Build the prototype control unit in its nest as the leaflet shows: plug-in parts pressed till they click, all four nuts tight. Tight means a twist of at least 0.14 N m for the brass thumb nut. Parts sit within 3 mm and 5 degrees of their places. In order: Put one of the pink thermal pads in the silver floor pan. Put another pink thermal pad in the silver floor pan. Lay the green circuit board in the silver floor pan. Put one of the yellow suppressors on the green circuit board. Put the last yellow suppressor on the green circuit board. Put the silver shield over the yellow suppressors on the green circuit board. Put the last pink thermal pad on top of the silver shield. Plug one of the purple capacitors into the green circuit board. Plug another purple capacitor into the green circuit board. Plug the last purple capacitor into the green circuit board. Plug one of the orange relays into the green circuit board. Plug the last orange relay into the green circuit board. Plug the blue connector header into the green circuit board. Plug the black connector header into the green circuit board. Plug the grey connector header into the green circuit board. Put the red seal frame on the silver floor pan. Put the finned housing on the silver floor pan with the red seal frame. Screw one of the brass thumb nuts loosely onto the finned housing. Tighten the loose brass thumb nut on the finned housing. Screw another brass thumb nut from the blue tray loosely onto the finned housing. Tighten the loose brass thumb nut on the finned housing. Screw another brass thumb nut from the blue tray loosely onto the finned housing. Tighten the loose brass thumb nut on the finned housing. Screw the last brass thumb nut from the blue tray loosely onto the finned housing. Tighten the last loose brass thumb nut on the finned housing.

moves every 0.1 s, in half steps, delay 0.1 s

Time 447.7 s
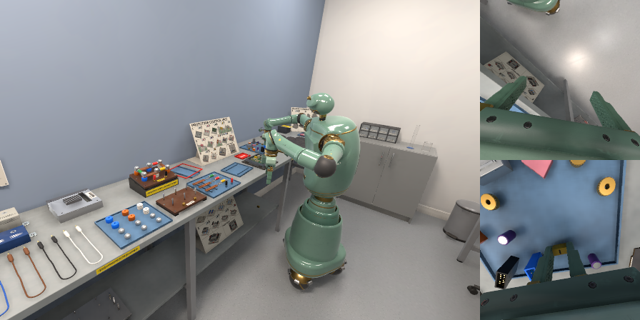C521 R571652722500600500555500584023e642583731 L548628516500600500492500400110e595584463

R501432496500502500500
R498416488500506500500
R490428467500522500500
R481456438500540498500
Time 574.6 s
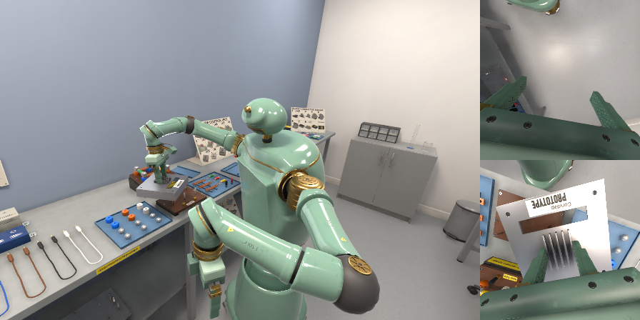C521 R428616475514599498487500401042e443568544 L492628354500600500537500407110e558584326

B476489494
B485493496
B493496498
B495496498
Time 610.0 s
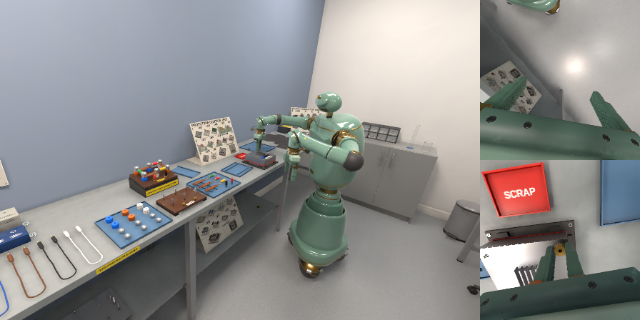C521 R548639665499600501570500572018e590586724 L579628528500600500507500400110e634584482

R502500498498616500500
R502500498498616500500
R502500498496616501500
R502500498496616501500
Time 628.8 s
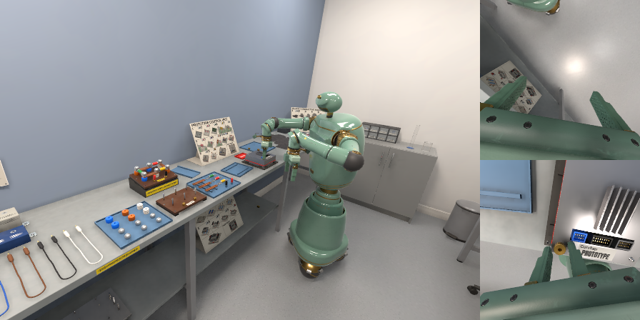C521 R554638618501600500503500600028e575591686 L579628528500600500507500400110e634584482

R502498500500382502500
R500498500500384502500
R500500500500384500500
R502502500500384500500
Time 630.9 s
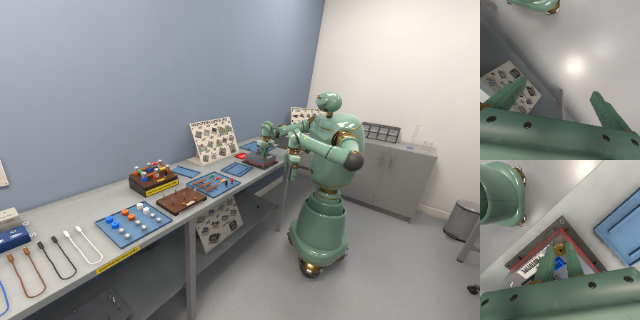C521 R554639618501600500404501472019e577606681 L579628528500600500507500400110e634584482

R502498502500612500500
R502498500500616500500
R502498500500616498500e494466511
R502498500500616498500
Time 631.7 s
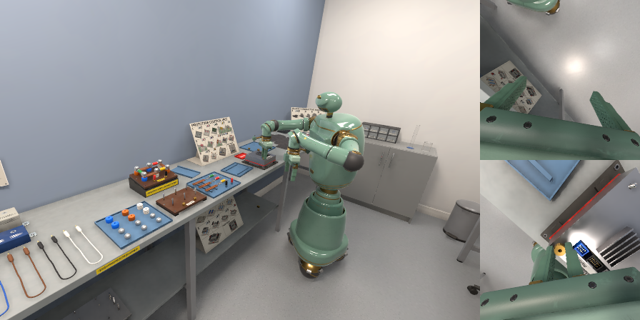C521 R554639618500600500485500599019e575590686 L579628528500600500507500400110e634584482

R502500500500616500500
R502500500500616500500e498470500
R502500500500616498500
R502500500500616498500
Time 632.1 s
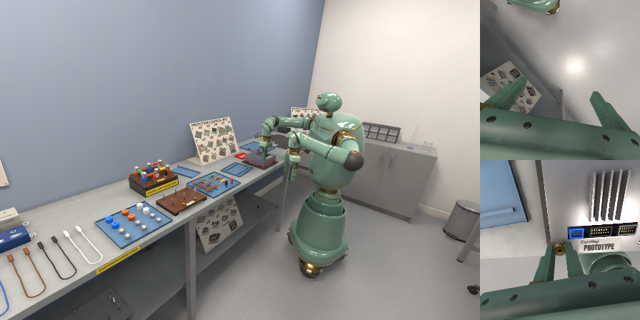C521 R554639618500600500566500575019e575583687 L579628528500600500507500400110e634584482

R502500500500616498500
R502500500502616498500
R502500502502616498500
R502500500500616498500
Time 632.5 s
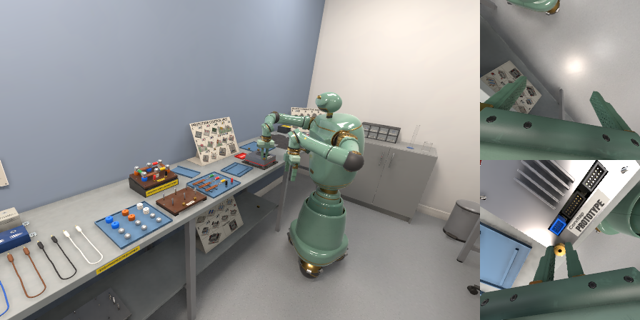C521 R554639618500600500600500498019e575575686 L579628528500600500507500400110e634584482

R502500500500616500500
R502500500500616500500
R502500502500618498500
R502500502500616498500
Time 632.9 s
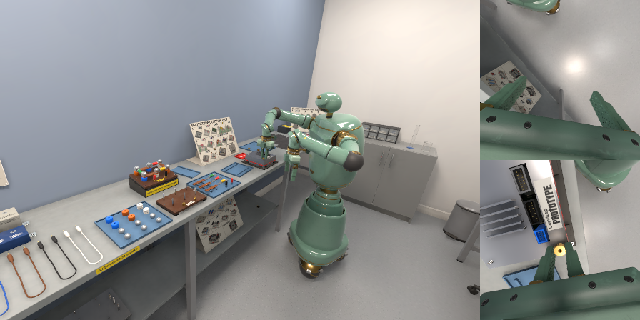C521 R554639617500600500563500422019e576566684 L579628528500600500507500400110e634584482

R502500502500616498500
R502500502500618500500
R502500502502614500500
R502500502502616498500
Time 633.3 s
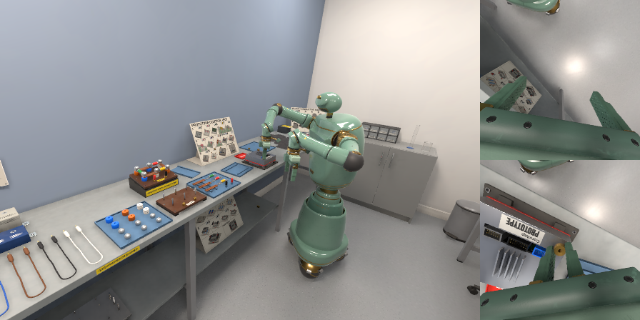C521 R554639617500600499481500402019e578558681 L579628528500600500507500400110e634584482

R502500502500616498500
R502502502502616500500
R502502502502610500500
R502502502502594500500e517466472
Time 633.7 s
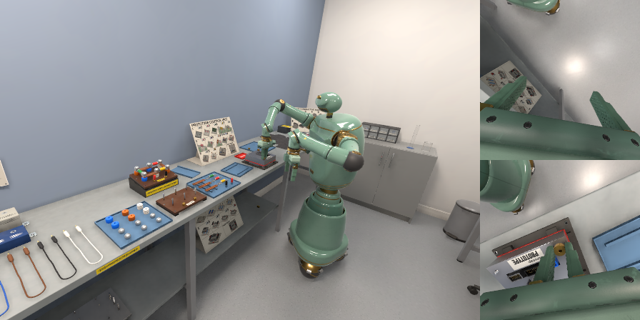C521 R554639617501600499413500450019e582550676 L579628528500600500507500400110e634584482

R502500502502568500500
R502500502502530500500
hold
hold
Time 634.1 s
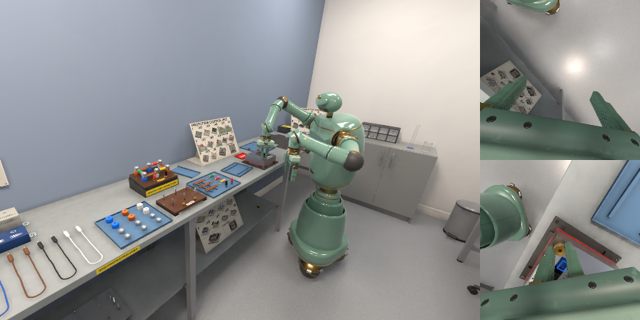C521 R554639617501600500401500489019e583547672 L579628528500600500507500400110e634584482

R502500502500498500515
R502500502500500500509
R500500502
hold
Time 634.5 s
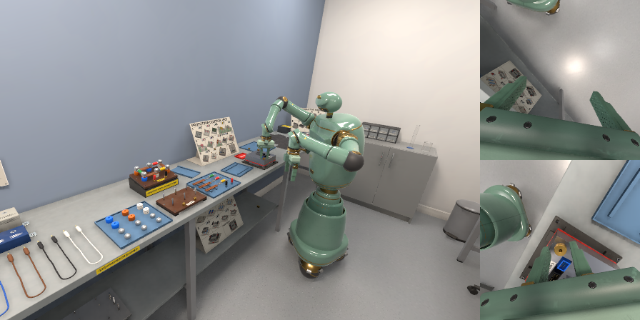C521 R554639618501600500401500489028e583547673 L579628528500600500507500400110e634584482

R500498500500494500500
R502496500500466500500
R502496500500432500500
R502498500500406500500
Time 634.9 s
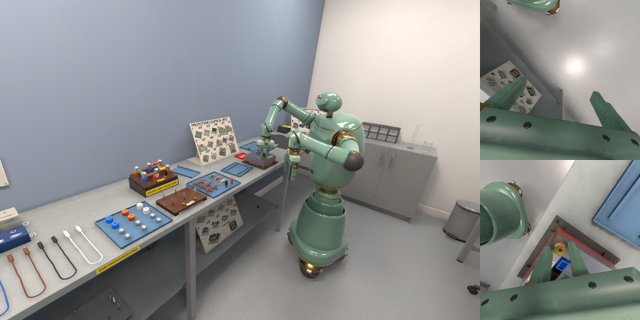C521 R554639618501600500404500472028e582549675 L579628528500600500507500400110e634584482

R500498500500392500500
R500498500500384500500e484536523
R500500500500382500500
R502500500500384500500
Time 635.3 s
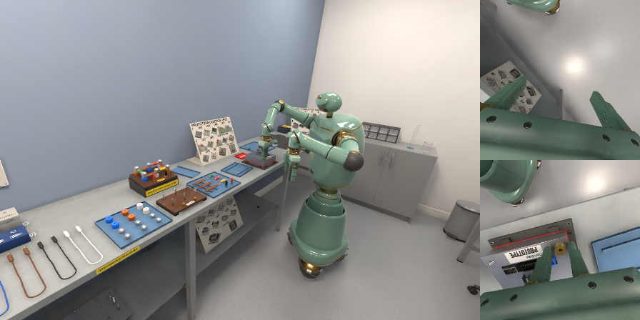C521 R554638618501600500454500411028e579557680 L579628528500600500507500400110e634584482

R502500500500384500500
R500500500500384500500
R500500502500382500500
R500498500500384500500
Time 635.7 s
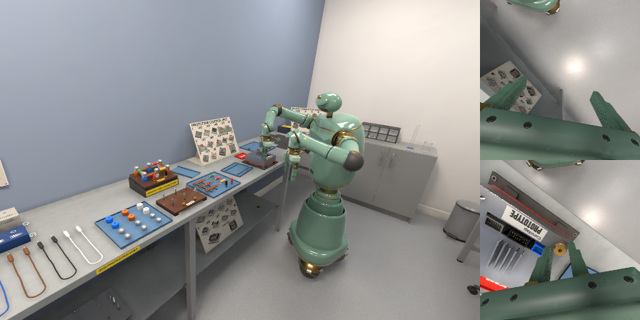C521 R554639618501600500539500408028e576567684 L579628528500600500507500400110e634584482

R502498500500384500500
R502500500500384500500
R502500500500384500500
R500500500498384502500
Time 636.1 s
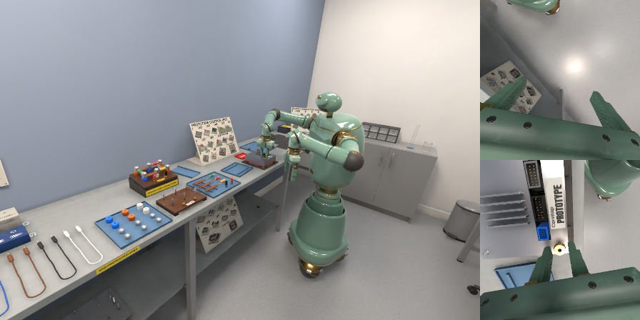C521 R554638618501600500595499470028e575575686 L579628528500600500507500400110e634584482

R500500500498384502500
R502500500500382500500
R502498500500384500500
R502498500500384502500
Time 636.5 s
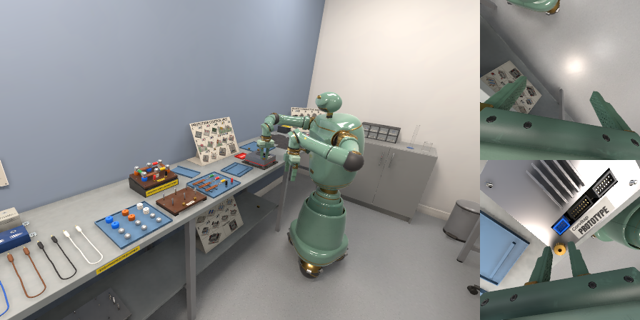C521 R554639618501600500584499554028e575583687 L579628528500600500507500400110e634584482

R500500502500384502500
R502500500500384500500
R502500500500382500500
R502500500500384502500
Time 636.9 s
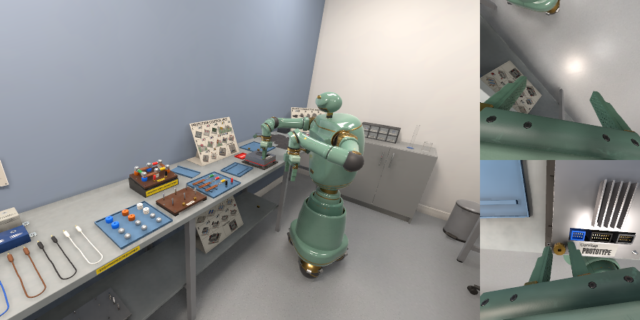C521 R554638618501600500514500599028e575591686 L579628528500600500507500400110e634584482

R500500500498382502500
R500500500500384500500
R500500500500384500500
R502500500500384502500
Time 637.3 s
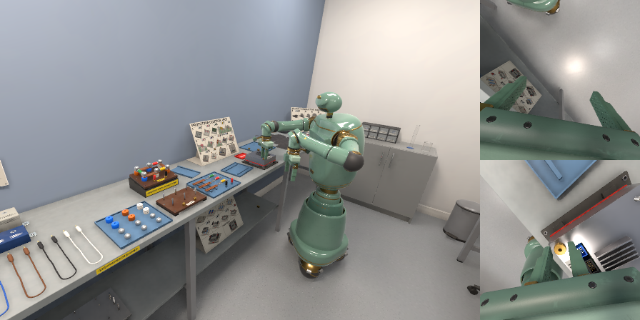C521 R554639618501600500433501574028e576598684 L579628528500600500507500400110e634584482

R502500500498384502500
R502500502500384500500e510542486
R500500502500386500500
R500502500500396502500
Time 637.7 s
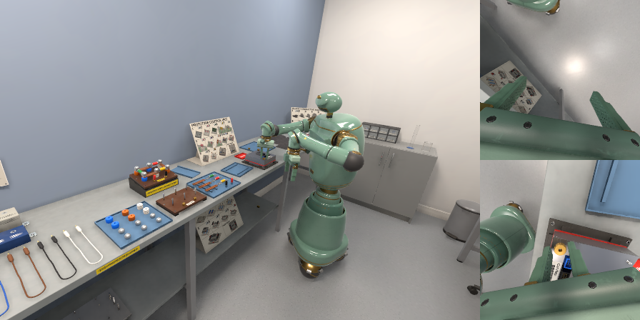C521 R554639618501600500400501497028e578607682 L579628528500600500507500400110e634584482

R502502500500418502500
R502500500500452500500
hold
hold
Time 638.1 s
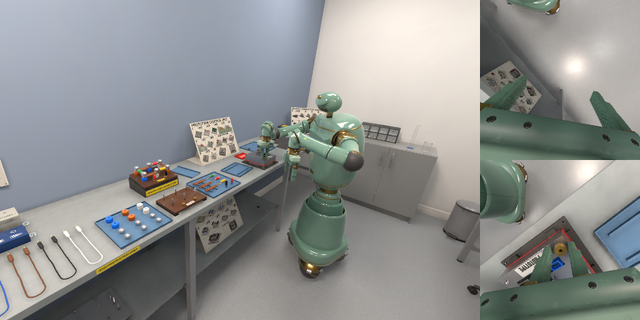C521 R554639618501600500414500449028e579610680 L579628528500600500507500400110e634584482

hold
R500498500500500500472
hold
hold
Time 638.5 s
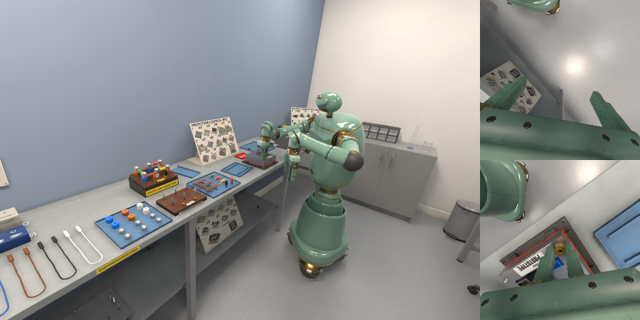C521 R554639618501600500414501449018e578610680 L579628528500600500507500400110e634584482

hold
R502498500500518500500
R502498500500552500500
R502498500500582500500
R502498502500602500500e492472514
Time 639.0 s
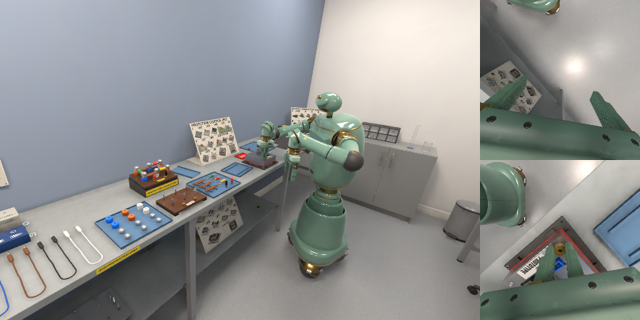C521 R554639618501600499404501472018e578607682 L579628528500600500507500400110e634584482

R502498502502614500500
R502498502502618498500
R502498500500618498500
R502498500500616500500e496470509
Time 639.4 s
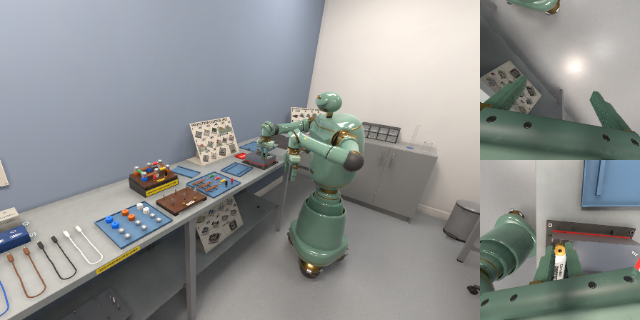C521 R554639618501600500415501553018e576599684 L579628528500600500507500400110e634584482

R502498500500618500500
R502498502500616498500
R502500502500618498500
R502500500500618498500
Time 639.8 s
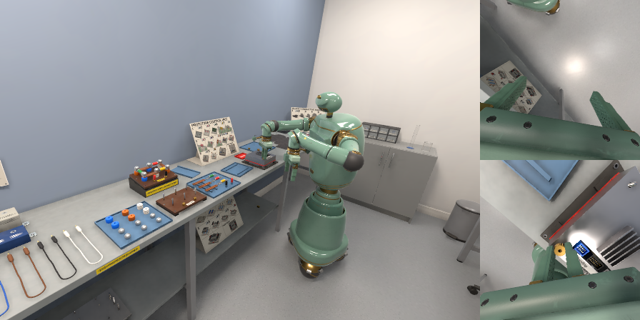C521 R554639618500600500487500599018e575591686 L579628528500600500507500400110e634584482

R502500500500616498500
R502500500500616498500
R502500500502616500500
R502500500502618500500
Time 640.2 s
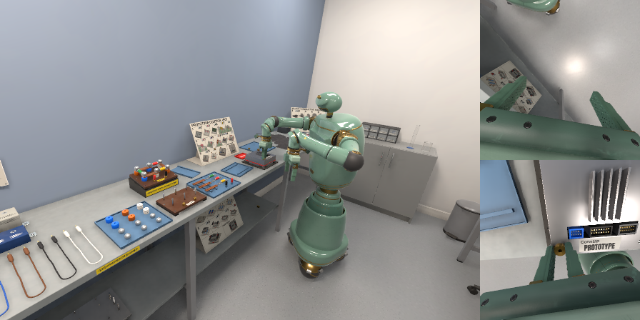C521 R554639618500600499567500574018e575583687 L579628528500600500507500400110e634584482

R502500500500618498500
R502500500500616498500
R502500500500618498500
R502500500500616500500
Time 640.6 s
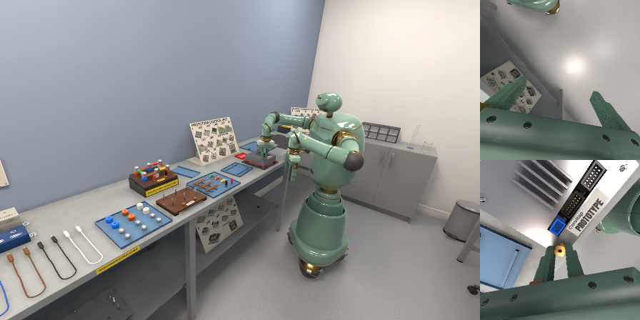C521 R554639618500600500600500496018e575575686 L579628528500600500507500400110e634584482

R502500500500618500500
R502500500500618498500
R502500500500618498500
R502500500500616500500
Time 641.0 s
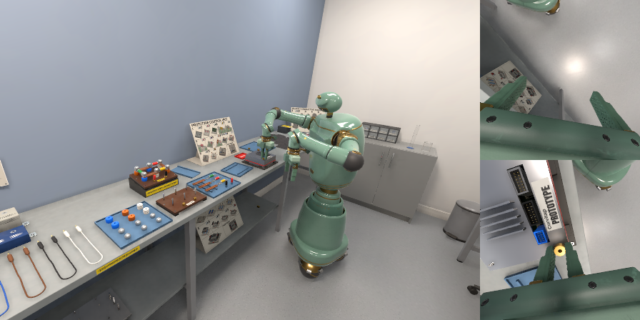C521 R554639618500600500560499420018e576566684 L579628528500600500507500400110e634584482

R502500500500616500500
R502500502500616498500
R502500502500618498500
R502500502502618500500
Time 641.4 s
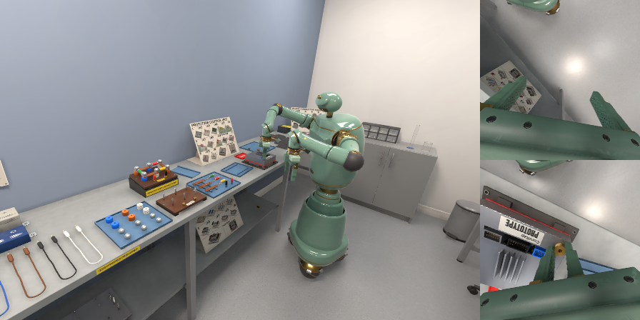C521 R554639617501600499478499402018e578558681 L579628528500600500507500400110e634584482

R500500502502610500500
R500500502500596500500
R500500502500570500500
R500500502500534500500
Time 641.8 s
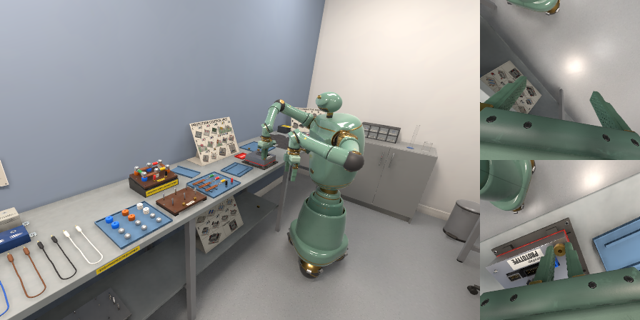C521 R554639617501600499417500444018e581552676 L579628528500600500507500400110e634584482

hold
hold
R502500502502522500500
R502500502502544500500
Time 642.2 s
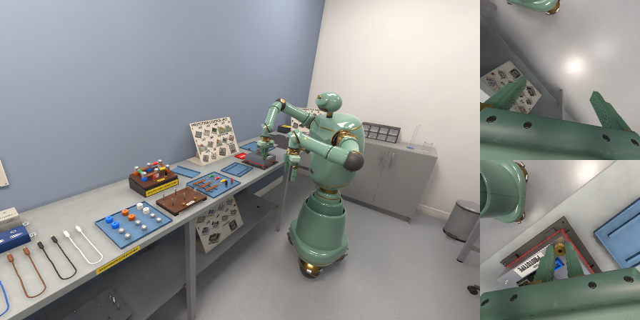C521 R554639617501600499412500452019e581551676 L579628528500600500507500400110e634584482

R502500502500554500500
R502500502500552500500
R502500502500532500500
hold
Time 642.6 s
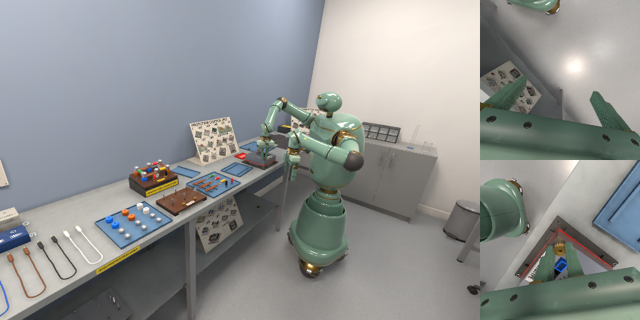C521 R554639618501600500401501486019e583548673 L579628528500600500507500400110e634584482

hold
R502500500500500500514
R502500500500500500510
hold
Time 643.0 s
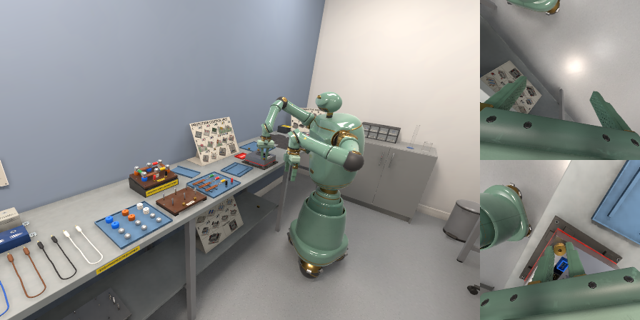C521 R554639618501600500401501488031e583548673 L579628528500600500507500400110e634584482

hold
hold
R500492502
R500486502
R501480504500498500500
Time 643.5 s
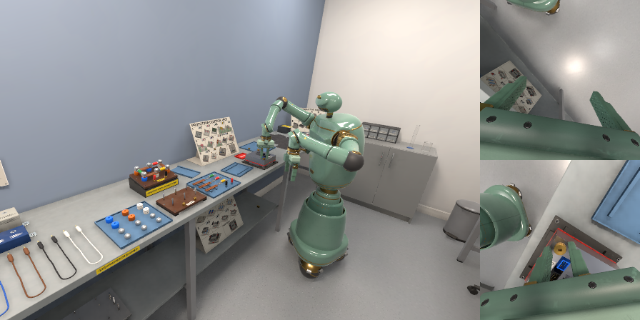C521 R554638618501600500401501488028e583547674 L579628528500600500507500400110e634584482

R498478511500492500505
R494482534500476500500
R487490561500456500497
R480496593500434500500
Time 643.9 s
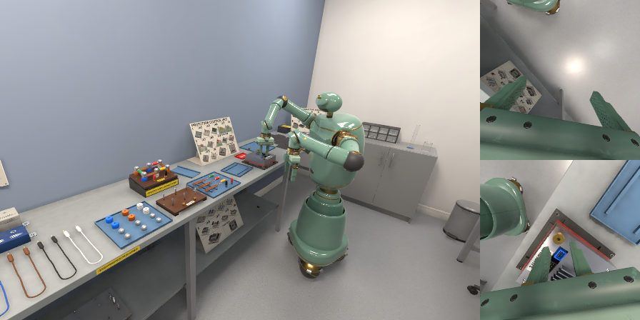C521 R552635625501600500404500471030e583547682 L579628528500600500507500400110e634584482

R476498612500418500500e499544618
R474500623502410500500e508552623
R472500625502408502500
R472498627502408502500
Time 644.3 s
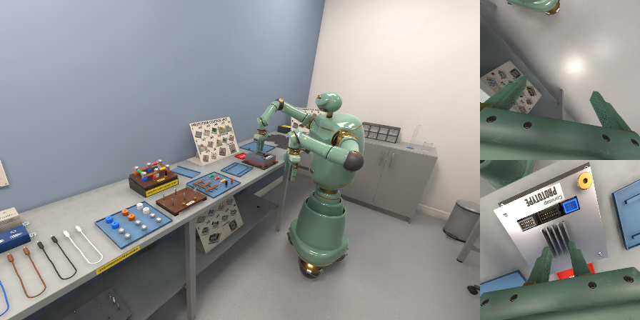C521 R547634650500600500441500419030e585557707 L579628528500600500507500400110e634583482

R472500627502408500500
R472500627502408500500
R472500625502408500500
R472498625502408500500
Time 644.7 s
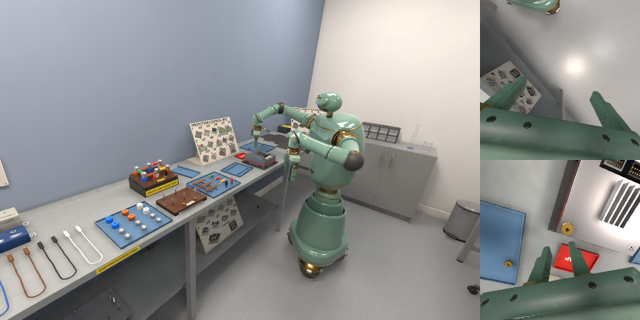C521 R541634677500600500506500400030e593567725 L579628528500600500507500400110e634584482

R472498625502408500500
R473500621502412500500
R474502615500416502500
R478514591500434502500
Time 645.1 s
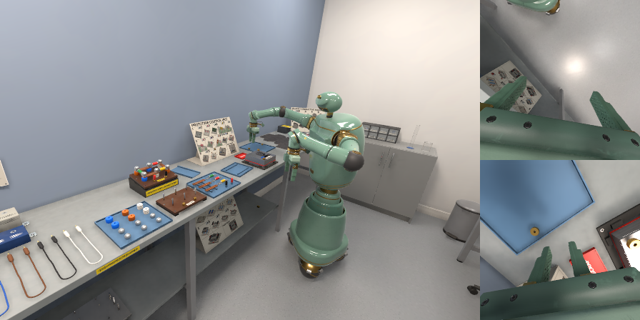C521 R535635703500600499566499425030e600574734 L579628528500600500507500400110e634584482

R485530562502454500500
R492546532502476500500
R496554509500492502500
R500550500500498502500e496516499
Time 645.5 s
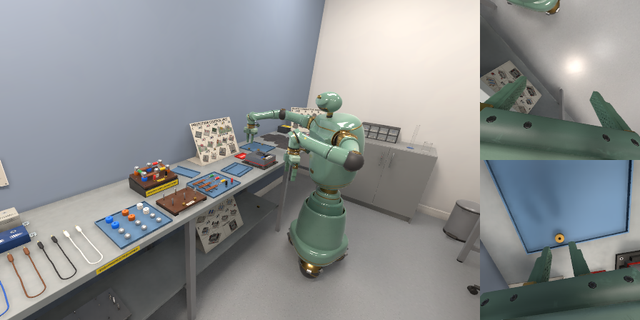C521 R533644712501600500581499441030e601580736 L579628528500600500507500400110e634584482

R500538500e498508498
R500522498
R502510498
R502504500
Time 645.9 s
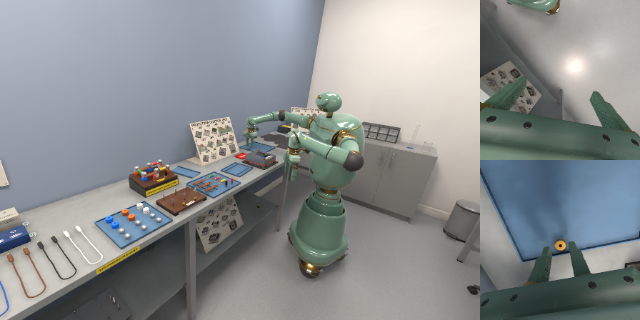C521 R533650712500600500581500441030e600581735 L579628528500600500507500400110e634584482

hold
hold
hold
R502504500
R502510500
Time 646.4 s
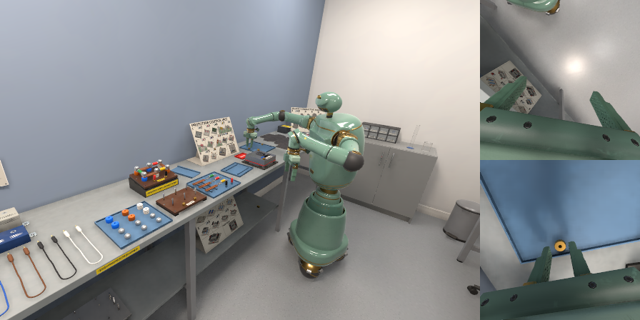C521 R534650712500600500581500441030e601582735 L579628528500600500507500400110e634584482

R502514500502500500500
R500512500
R500510500
R502506500
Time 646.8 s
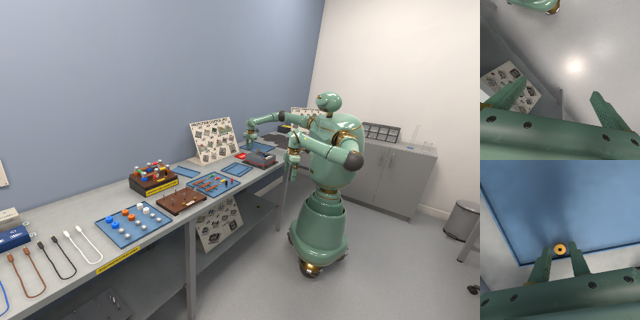C521 R534653712500600501581500441030e600583735 L579628528500600500507500400110e634584482

hold
hold
hold
R500498500500500500470
hold
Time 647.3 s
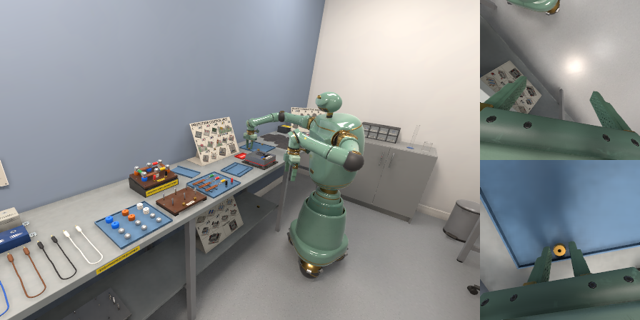C521 R534653712500600501581500441019e600583735 L579628528500600500507500400110e634584482

hold
hold
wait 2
R502482500
R502458500
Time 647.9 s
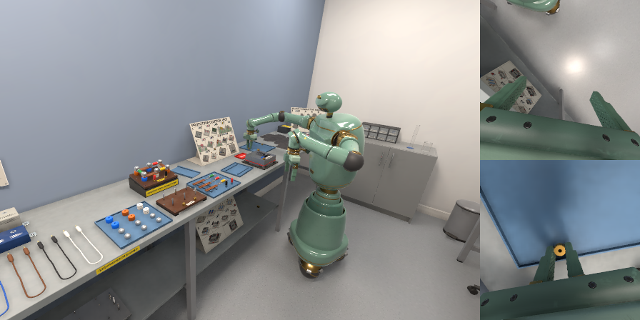C521 R534652712500600501581500441019e600583735 L579628528500600500507500400110e634584482

R502428498500498500500
R501406494500492500500
R500414480500472500500
R500440465500448500500
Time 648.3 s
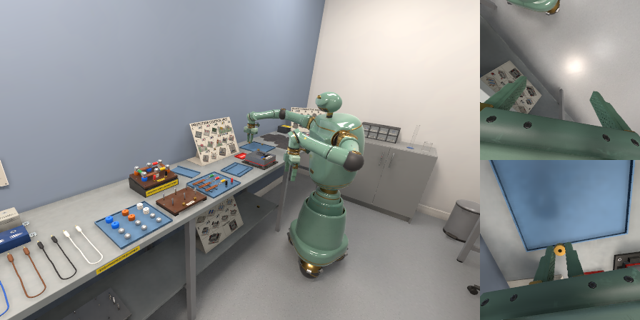C521 R534636710500600501586501449019e601577735 L579628528500600500507500400110e634584482

R497470448502422500500
R494490436502406500500e475500476
R495498430500398500500e471506473
R495498430500396500500e473510472
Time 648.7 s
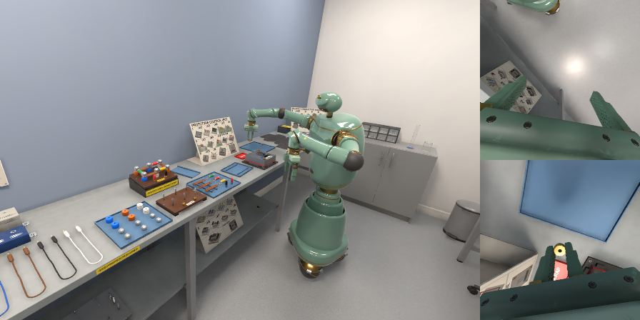C521 R532632697500600501599500513019e596576731 L579628528500600500507500400110e634584482

R496500432500394500500e472512471
R495500430500394500500
R497500429500396500500
R495498428500394500500
